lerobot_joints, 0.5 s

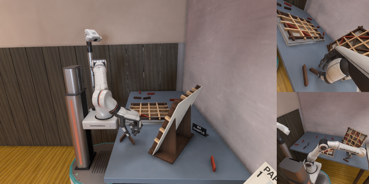R joints 74 27 83 10 99 -143, 346 -483 61, 6 4 -100, 88 47 7, 13, tips 21 49 177, 33 84 178, 9 84 178, -14 57 94, -30 56 84. Torso joints 350. Base. Camera 428 -1278 554, -4 96 -29, 100 3 -3
{"j1.pos": 74.1, "j2.pos": 27.4, "j3.pos": 82.9, "j4.pos": 9.9, "j5.pos": 99.2, "j6.pos": -142.7, "grip.pos": 10, "thumb_x.pos": 21.1, "thumb_y.pos": 49.3, "thumb_z.pos": 176.7, "index_x.pos": 33.2, "index_y.pos": 83.6, "index_z.pos": 178.0, "middle_x.pos": 9.1, "middle_y.pos": 83.9, "middle_z.pos": 177.7, "ring_x.pos": -13.9, "ring_y.pos": 57.1, "ring_z.pos": 93.8, "little_x.pos": -30.5, "little_y.pos": 55.7, "little_z.pos": 84.1, "t1.pos": 350.1, "forward.pos": 0.0, "left.pos": 0.0, "turn_left.pos": 0.0}

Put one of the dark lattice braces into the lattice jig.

{"j1.pos": 74.1, "j2.pos": 28.5, "j3.pos": 84.7, "j4.pos": 11.4, "j5.pos": 96.2, "j6.pos": -143.4, "grip.pos": 10, "thumb_x.pos": 21.0, "thumb_y.pos": 49.4, "thumb_z.pos": 176.7, "index_x.pos": 33.2, "index_y.pos": 83.7, "index_z.pos": 178.0, "middle_x.pos": 9.0, "middle_y.pos": 83.3, "middle_z.pos": 178.3, "ring_x.pos": -13.9, "ring_y.pos": 57.1, "ring_z.pos": 93.1, "little_x.pos": -30.2, "little_y.pos": 55.7, "little_z.pos": 84.1, "t1.pos": 350.1, "forward.pos": 0.0, "left.pos": 0.0, "turn_left.pos": 0.0}
